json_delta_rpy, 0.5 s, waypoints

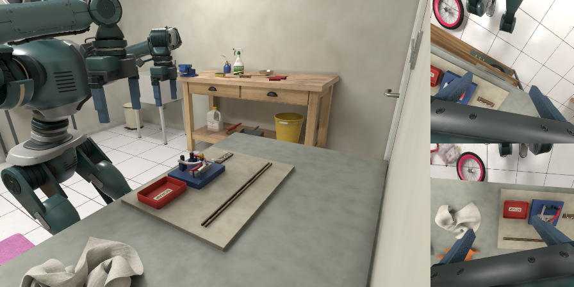R 475 -248 268, 0 0 -100, 0 100 0, 110. L 402 109 214, 0 0 -100, 0 100 0, 110. Base. Camera 865 -746 413, -29 88 -37, 95 30 -3

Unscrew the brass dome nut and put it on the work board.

{"right": {"position": {"x": 1.5, "y": -2.1, "z": -1.6}, "rotation": {"roll": 0.2, "pitch": 0.2, "yaw": 0.0}}, "left": {"position": {"x": 1.4, "y": -1.9, "z": -0.6}, "rotation": {"roll": 0.2, "pitch": 0.2, "yaw": 0.0}}, "base": {"forward": 88.0, "left": -47.4, "turn_left": -13.4}}
